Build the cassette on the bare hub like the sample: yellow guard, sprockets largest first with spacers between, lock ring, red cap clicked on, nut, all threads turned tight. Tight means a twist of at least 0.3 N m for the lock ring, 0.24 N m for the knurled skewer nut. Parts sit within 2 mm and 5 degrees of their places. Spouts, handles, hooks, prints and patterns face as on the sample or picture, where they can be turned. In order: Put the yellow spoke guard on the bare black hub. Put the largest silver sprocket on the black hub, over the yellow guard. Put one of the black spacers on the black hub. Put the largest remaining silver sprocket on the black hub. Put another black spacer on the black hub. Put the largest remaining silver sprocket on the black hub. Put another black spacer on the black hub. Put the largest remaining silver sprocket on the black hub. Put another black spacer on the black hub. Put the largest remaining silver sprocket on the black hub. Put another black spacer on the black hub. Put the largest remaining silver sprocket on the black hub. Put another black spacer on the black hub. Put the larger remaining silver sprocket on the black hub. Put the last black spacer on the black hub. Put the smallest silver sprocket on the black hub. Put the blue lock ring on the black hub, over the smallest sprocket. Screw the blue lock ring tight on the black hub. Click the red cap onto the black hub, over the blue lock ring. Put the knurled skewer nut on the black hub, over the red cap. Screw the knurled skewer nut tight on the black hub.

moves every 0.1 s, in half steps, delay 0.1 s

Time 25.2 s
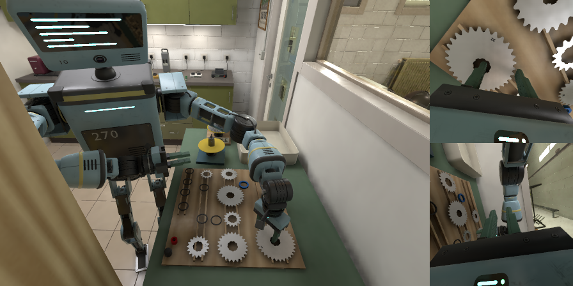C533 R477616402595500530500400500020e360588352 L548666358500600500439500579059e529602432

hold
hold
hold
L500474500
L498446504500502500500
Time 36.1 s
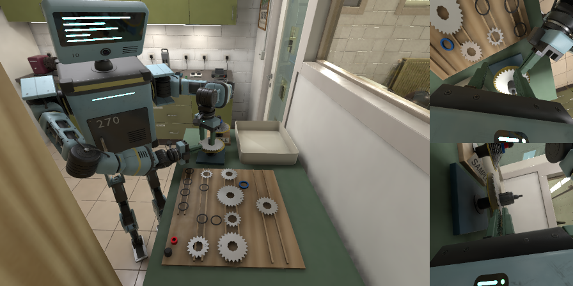C533 R482649468583505556504400503006e384614393 L492628445500600500421500562054e515590519

R465482476500500500505 L491550410500446500500
R465450478e474460459 L493560410498444498500
R469420482502500496506e480440459 L493564410498446498500
R473400483502498494500e482430463 L494566424498450500500
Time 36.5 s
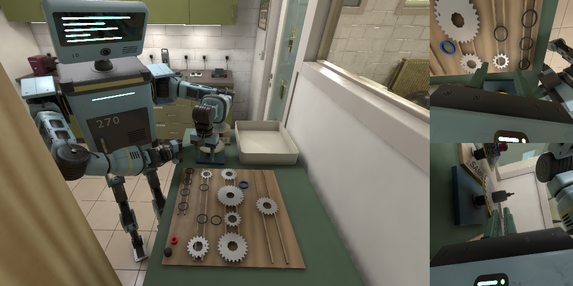C533 R476642463583505556504400503016e378610386 L490638425500600501403500526054e513595499

R475400487504498496503e482430467 L497568442498458500500
R481406489e483434475 L498566462498474500500
R483426491502498498500e485446481 L499566480
R488446495502498496500 L502554492
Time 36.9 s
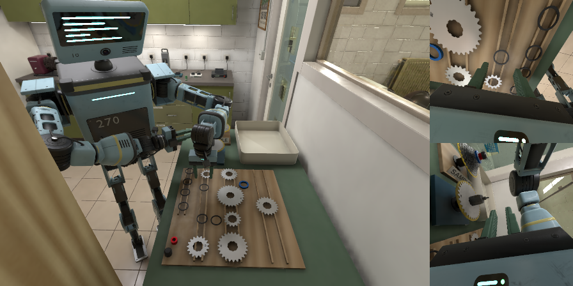C533 R471622459583502556502400501019e375594378 L489652413499600500400499501054e508602488

R492468496 L500542500
R498482498 L502518500
L500506500
R500500500
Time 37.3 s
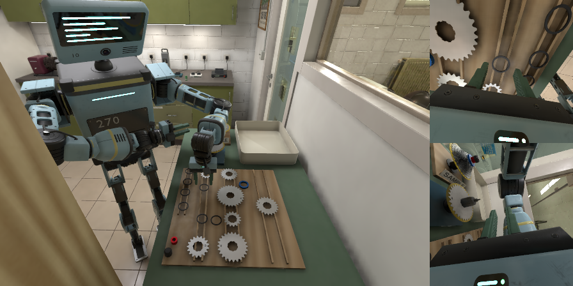C533 R469616459582500557500400500019e373588377 L490659413500600500400500501054e507606488

hold
L500502500
L502516502
L502530502
L502528502
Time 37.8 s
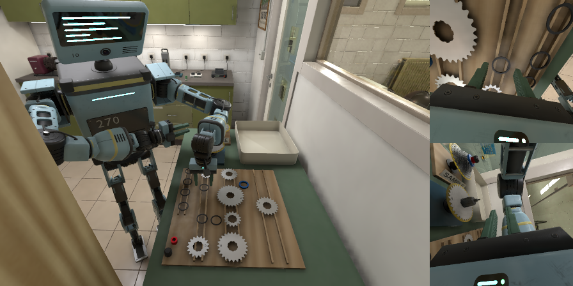C533 R469616459582500557500400500019e373589377 L490663413500600500400500501054e507607488

L500520500
L498512500
L498508500500500500480
hold
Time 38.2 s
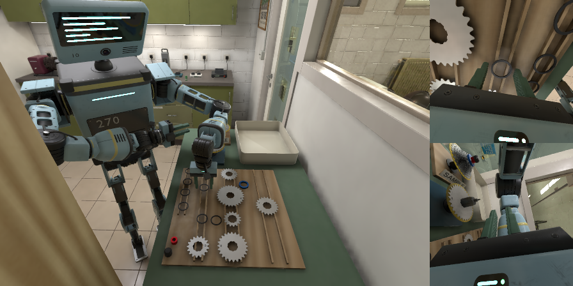C533 R469616459582500557500400500019e373589377 L490666413500600500400500501054e507608488

L502500500
hold
hold
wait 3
L500474500
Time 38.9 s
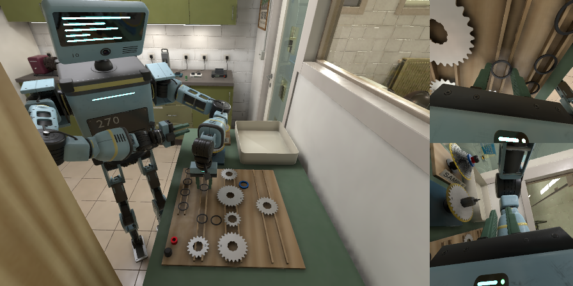C533 R469616459582500557500400500019e373589377 L490666413500600500400500501042e507608488

L500444504
L503418520
L506406540
L507402564
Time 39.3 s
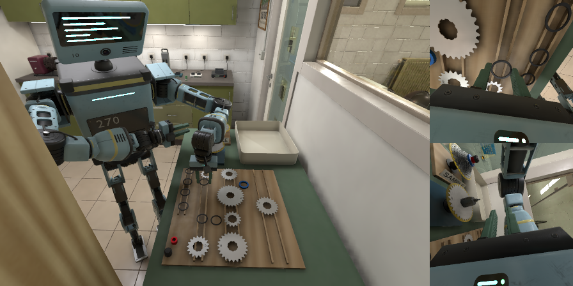C533 R469616459582500557500400500019e373589377 L490656414500600500400500501042e508604490

L510404582
L511406592502500500500
L511414596
L512440610
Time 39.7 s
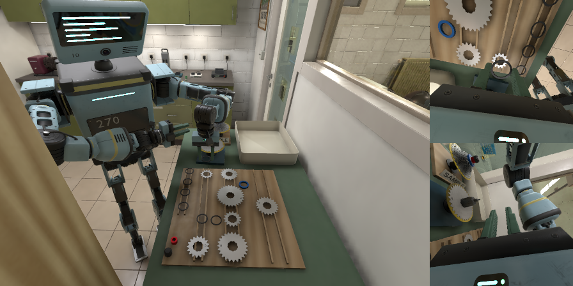C533 R469616459582500557500400500019e373589377 L492635430500600499400500501042e513595503

L515472623
L515492631
L515500629
L512512618
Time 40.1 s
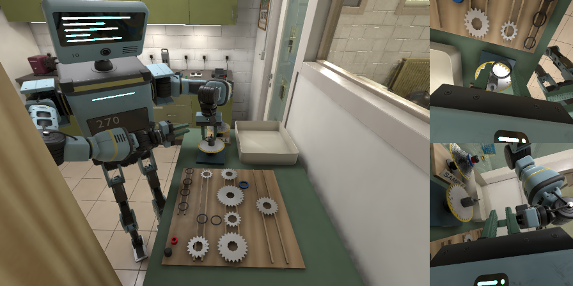C533 R469616459582500557500400500019e373589376 L495626456500600499400500501042e514590528

L509524596
L505536560
L503546526
L502546506
